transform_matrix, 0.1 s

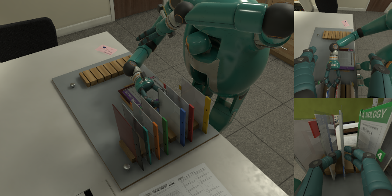R 390 5 137, 10 98 -16, 99 -11 -9, 6, tips 0 -12 145, 12 10 147, -12 11 147. L 321 -101 387, -9 -71 -70, -99 13 0, 126, tips 0 75 145, 12 -74 147, -12 -74 147. Base. Camera 983 644 947, -47 -57 -67, -77 64 0
right matrix: 0.103 0.990 0.097 0.390 0.153 -0.113 0.982 0.005 0.983 -0.087 -0.163 0.137; gripper: 0.006; thumb: 0.000 -0.012 0.145; index: 0.012 0.010 0.147; middle: -0.012 0.011 0.147
left matrix: -0.090 -0.992 -0.088 0.321 -0.695 0.126 -0.708 -0.101 0.714 -0.003 -0.701 0.387; gripper: 0.126; thumb: 0.000 0.075 0.145; index: 0.012 -0.074 0.147; middle: -0.012 -0.074 0.147
base: 0.000 0.000 0.000

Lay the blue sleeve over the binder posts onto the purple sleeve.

right matrix: 0.104 0.990 0.098 0.390 0.153 -0.113 0.982 0.007 0.983 -0.087 -0.163 0.137; gripper: 0.000; thumb: 0.000 -0.011 0.145; index: 0.012 0.007 0.147; middle: -0.012 0.007 0.147
